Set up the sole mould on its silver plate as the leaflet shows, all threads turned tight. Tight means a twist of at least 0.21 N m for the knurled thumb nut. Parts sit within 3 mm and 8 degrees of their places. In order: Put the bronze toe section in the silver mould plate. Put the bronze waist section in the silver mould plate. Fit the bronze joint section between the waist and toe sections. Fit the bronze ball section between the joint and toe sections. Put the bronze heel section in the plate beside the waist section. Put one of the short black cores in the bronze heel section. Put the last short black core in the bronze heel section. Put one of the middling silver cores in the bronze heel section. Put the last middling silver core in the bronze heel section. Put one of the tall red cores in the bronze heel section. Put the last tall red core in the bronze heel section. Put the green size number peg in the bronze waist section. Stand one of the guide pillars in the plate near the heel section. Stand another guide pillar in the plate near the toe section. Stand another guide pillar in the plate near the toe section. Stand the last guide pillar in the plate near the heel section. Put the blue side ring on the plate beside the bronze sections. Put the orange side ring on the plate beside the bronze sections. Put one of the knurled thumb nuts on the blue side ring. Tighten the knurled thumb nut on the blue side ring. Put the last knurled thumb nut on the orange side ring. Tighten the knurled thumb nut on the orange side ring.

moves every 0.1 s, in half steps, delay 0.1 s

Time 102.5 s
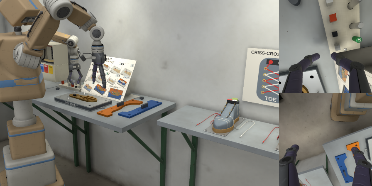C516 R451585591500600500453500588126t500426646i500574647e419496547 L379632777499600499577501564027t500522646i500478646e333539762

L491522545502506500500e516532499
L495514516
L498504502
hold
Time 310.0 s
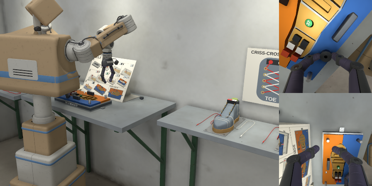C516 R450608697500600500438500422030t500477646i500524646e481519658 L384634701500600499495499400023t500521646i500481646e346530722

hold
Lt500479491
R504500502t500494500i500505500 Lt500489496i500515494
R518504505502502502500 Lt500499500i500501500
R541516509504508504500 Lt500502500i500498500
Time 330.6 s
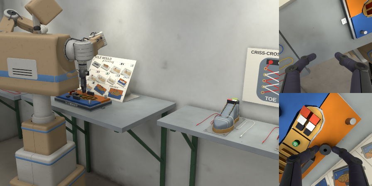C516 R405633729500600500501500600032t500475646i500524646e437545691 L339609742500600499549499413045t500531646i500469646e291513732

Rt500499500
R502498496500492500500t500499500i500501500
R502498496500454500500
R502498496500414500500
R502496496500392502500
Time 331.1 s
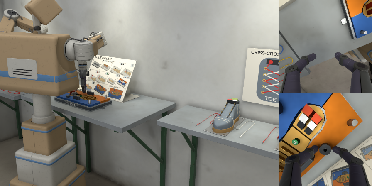C516 R405633729501600500480500598034t500474646i500525646e437543690 L339609742500600499549499413045t500531646i500469646e291513732

R502496496500386502500e490472497
R502498496500386500500
R502496496500386500500
R500496498500386500500
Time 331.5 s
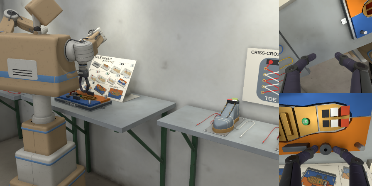C516 R405633729501600500415501553034t500474646i500525646e435537690 L339609742500600499549499413045t500531646i500469646e290513732

R500498496500388500500e496488498
R502498496500386502500e500498500
R502498498500388502500e504502500
R502498498500386500500e500502500
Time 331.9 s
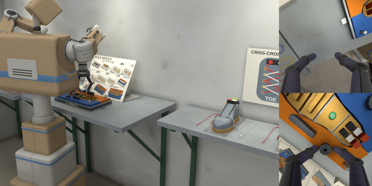C516 R405633729500600500401500484034t500474646i500525646e435536689 L339609742500600499549499413045t500531646i500469646e291513732

R500496498502386500500e498500500
R500496496502388500500e500500500
R502498496500386500500e496506502
R502498496500390500500e494506502
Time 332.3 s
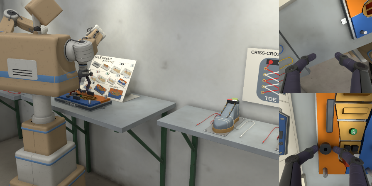C516 R405633729500600500445500417034t500474646i500525646e435535689 L339609742500600499549499413045t500531646i500469646e291513732

R500498496500396500500e496500500
R500498496502432500500
R502496498
hold
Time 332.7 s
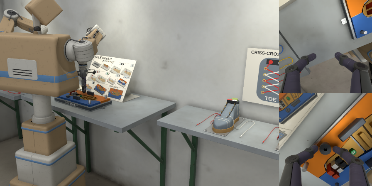C516 R405633729500600500509500400034t500474646i500525646e435535689 L339609742500600499549499413045t500531646i500469646e291513732

hold
Rt500505500i500496500
R502498496500500500500
Rt500505500i500496500
Ri500496500
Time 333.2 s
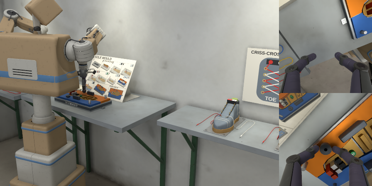C516 R405633729500600500512500401028t500478647i500522646e435535689 L339609742500600499549499413045t500531646i500469646e291513732

Rt500504499i500495499
Rt500513495i500483494
Rt500521491i500473488
Rt500522490i500470486
R500496496500506500500t500522490i500470486
R500496496500540500500t500522491
R500496496500578500500
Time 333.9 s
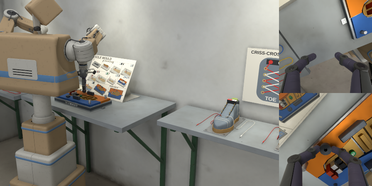C516 R405633729500600500507500400024t500480645i500520646e435535689 L339609742500600499549499413045t500531646i500469646e291513732

R500496496500598500500
R500496496500602500500
R500496496500604500500
R500496496500600500500
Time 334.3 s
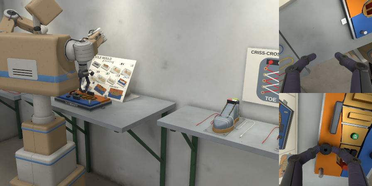C516 R405633729500600500442500419023t500480646i500520646e437540690 L339609742500600499549499413045t500531646i500469646e291513732

R500496496500600500500
R500496496500600500500e500510502
R500496496500602500500e500500502
R500496496500602500500e500500502
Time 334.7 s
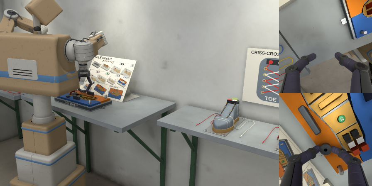C516 R405633729500600500402500478023t500480646i500520646e438544690 L339609742500600499549499413045t500531646i500469646e290513732

R500496498500600500500e498500502
R500496498500602500500e498502502
R500496498500602500500e498500502
R500496498502602500500e496498500
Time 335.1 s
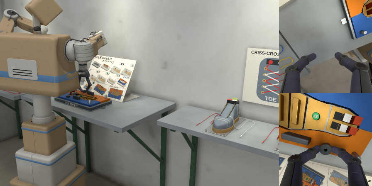C516 R405633729500600500418501557023t500480646i500520646e437543690 L339609742500600499549499413045t500531646i500469646e290513732

R500496498502600500500e498500500
R500496498500592500500e500500502
R502496498500562500500
R500496498500524500500
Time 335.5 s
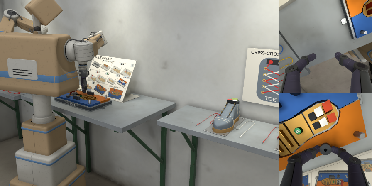C516 R405633729501600500466501594023t500480646i500520646e437543690 L339609742500600499549499413045t500531646i500469646e291513732

hold
hold
Rt500511496i500485494
Rt500499500i500499500
Rt500498500i500502500
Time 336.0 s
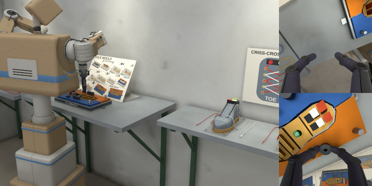C516 R405633729501600499468501595024t500480646i500520646e437543690 L339609742500600499549499413045t500531646i500469646e291513732

Rt500496500i500504500
R502498496
hold
Rt500499500
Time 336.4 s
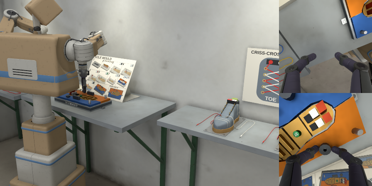C516 R405633729500600500468501595032t500475646i500523646e437543690 L339609742500600499549499413045t500531646i500469646e291513732

Rt500499500i500501500
R502498496500476500500
R502498496500436500500i500501501
R502496496500406500500e494478498
R502496496500392500500
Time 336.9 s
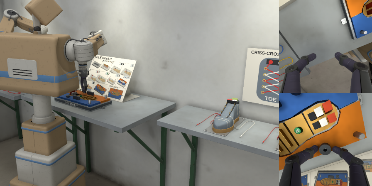C516 R405633729501600500449501586034t500474646i500525646e437542690 L339609742500600499549499413045t500531646i500469646e291513732

R502496496500390500500
R500498496500392502500e488476497
R502498498500392502500e492480497
R502496496500392500500e496492498
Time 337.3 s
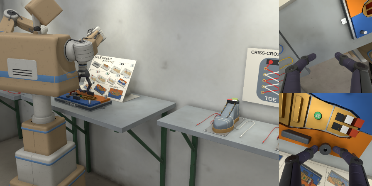C516 R405633729500600500403500526035t500474646i500525647e435537690 L339609742500600499549499413045t500531646i500469646e291513732

R502496496500390500500e500500500
R502498498500392500500e498506502
R500498498500394500500e500508502
R500498496502394500500
